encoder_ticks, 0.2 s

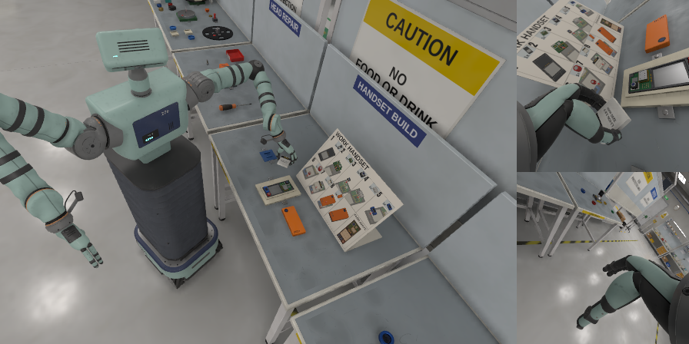R joints 20 147 -51 142 32 -5 98, 308 -412 209, 0 0 -100, 100 0 0, 81, tips 13 -10 103, 18 89 104, 3 90 105. L joints 6 89 -22 121 58 -62 87, 411 418 77, 0 -2 -100, -96 -29 0, 47, tips 13 -9 104, 18 -68 106, 4 -68 105. Torso joints 270. Base. Camera 885 -397 1041, -40 52 -75, 73 67 8
2274,3720,1470,3658,2408,1990,3161,81,13,-10,103,18,89,104,3,90,105,2115,3057,1796,3430,2703,1348,3037,47,13,-9,104,18,-68,106,4,-68,105,270,0,0,2048

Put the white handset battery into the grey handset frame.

2274,3720,1470,3658,2408,1991,3161,81,13,-10,103,18,89,104,3,90,105,2208,3000,1739,3427,2752,1393,2840,32,13,-17,105,18,-64,104,4,-64,105,270,0,0,2048
